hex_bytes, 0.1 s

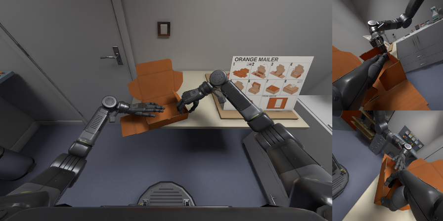R 107 486 405, -12 99 -1, -99 -12 -13, 35, tips 16 23 124, 24 72 124, 7 74 125, -10 42 58, -22 41 53. L -94 545 387, 49 87 -10, -86 46 -20, 30, tips 56 -104 74, 27 -144 97, 4 -154 102, -17 -142 101, -40 -122 85. Base. Camera 1445, 0 77 64, 100 0 0

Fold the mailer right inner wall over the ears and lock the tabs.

7FA8137D7800800800D4C8008008008008008008008008008008008007FD80E8047A881C7E883A7C5753B12800800800800800800800800800800800800800800800800800800
